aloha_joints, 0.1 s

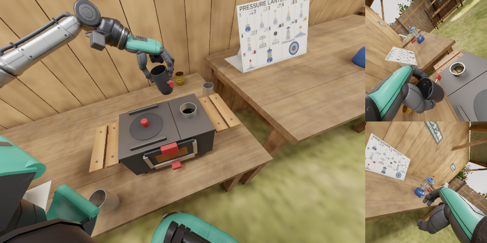R joints 123 98 -90 117 71 -47 27, 558 -416 367, 46 0 -89, 89 1 46, 46, tips 16 16 124, 24 77 126, 6 77 125, -10 40 66, -21 40 59. L joints 93 86 -67 109 115 -61 -31, 514 302 284, 10 -11 -99, -63 76 -15, 47, tips 15 -13 125, 24 -75 126, 6 -74 125, -10 -43 56, -22 -42 51. Torso joints 148. Base. Head 26 37. Camera 186 38 520, 54 35 -77, 42 -90 -11
[1.628, 1.498, -1.169, 1.898, 1.999, -1.061, -0.544, 0.48, 0.015, -0.013, 0.125, 0.024, -0.075, 0.126, 0.006, -0.074, 0.125, -0.010, -0.043, 0.056, -0.022, -0.042, 0.051, 2.149, 1.704, -1.570, 2.048, 1.240, -0.824, 0.466, 0.48, 0.016, 0.016, 0.124, 0.024, 0.077, 0.126, 0.006, 0.077, 0.125, -0.010, 0.040, 0.066, -0.021, 0.040, 0.059, 0.148, 0.000, 0.000, 0.000, 0.452, 0.648]

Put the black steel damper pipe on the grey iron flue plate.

[1.752, 1.433, -1.249, 1.939, 2.139, -1.131, -0.673, 0.33, 0.018, -0.053, 0.112, 0.022, -0.053, 0.120, 0.006, -0.054, 0.118, -0.010, -0.043, 0.055, -0.022, -0.042, 0.051, 2.151, 1.705, -1.568, 2.047, 1.243, -0.826, 0.463, 0.48, 0.015, 0.016, 0.124, 0.024, 0.078, 0.126, 0.006, 0.077, 0.125, -0.010, 0.040, 0.066, -0.021, 0.039, 0.059, 0.147, 0.000, 0.000, 0.000, 0.452, 0.648]
